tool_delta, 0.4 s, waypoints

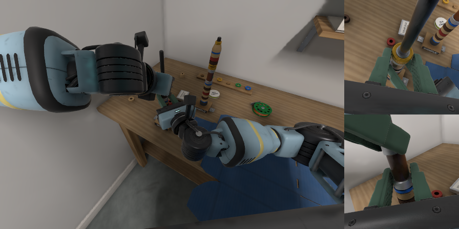R -29 306 357, -43 0 91, 91 0 43, 27. L -31 254 345, 26 65 72, 94 0 -34, 31. Base. Head -6 49. Camera 1259, 0 75 66, 100 0 0

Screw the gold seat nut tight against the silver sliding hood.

R500500500500500500486 L510500502 B500500500 E500500
